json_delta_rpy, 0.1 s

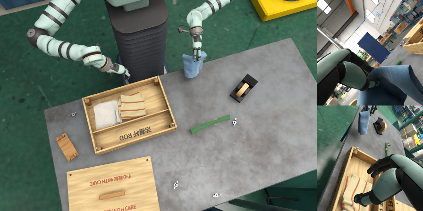R 419 -200 1063, -3 -8 -100, 42 91 -9, 50, tips 13 8 105, 17 71 105, 4 70 105. L 423 191 1012, 58 -11 -81, -79 18 -59, 0, tips 13 -30 105, 18 -42 105, 1 -41 107. Base. Camera 933 -185 2091, -29 11 -95, 31 95 1

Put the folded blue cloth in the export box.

{"right": {"grip": 0.63}, "left": {"position": {"x": 0.2, "y": -2.4, "z": 5.0}, "rotation": {"roll": 0.8, "pitch": 2.0, "yaw": -2.9}}}
